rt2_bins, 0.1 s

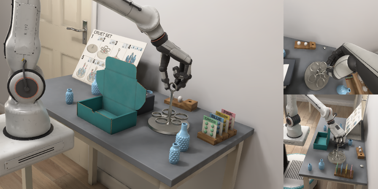R 550 -251 978, 1 1 -100, 85 -52 0, 16, tips 20 47 177, 34 83 178, 9 86 179, -14 57 93, -31 55 84. Base. Camera -476 -986 1388, 71 62 -35, 68 -73 8

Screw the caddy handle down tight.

0 128 128 128 128 129 113 253 128 128 128 128 128 128 128 128 128 128 128 128 128 128 128 128 128 128
